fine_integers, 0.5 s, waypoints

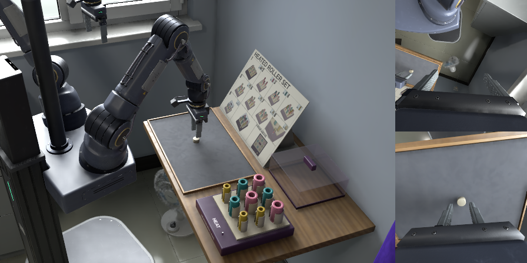R 465 -133 60, -1 0 -100, 31 95 0, 39. L 282 258 369, 0 0 -100, 0 100 0, 110. Base. Camera -458 -1268 1161, 51 62 -60, 78 -62 2
46461,-13266,5959,-4954,-30961,-22,3905,28232,25766,36949,-1,-31398,-14,11000,0,0,0

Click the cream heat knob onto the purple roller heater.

46573,-13276,2425,-4956,-31008,-78,3905,28201,25751,36959,-1,-31400,-10,11000,-2,25,4
